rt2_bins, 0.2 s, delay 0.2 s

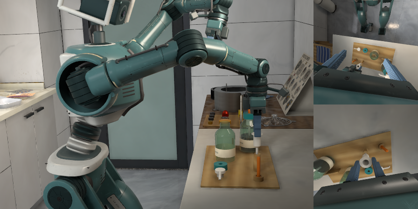R 537 11 145, 1 0 -100, 1 -100 0, 35. L 380 109 376, -21 -27 -94, 7 95 -29, 110. Base. Camera 463 -1397 557, -17 96 -22, 98 17 -5

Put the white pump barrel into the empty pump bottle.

0 128 128 141 128 128 128 179 129 133 121 121 132 148 0 128 128 128
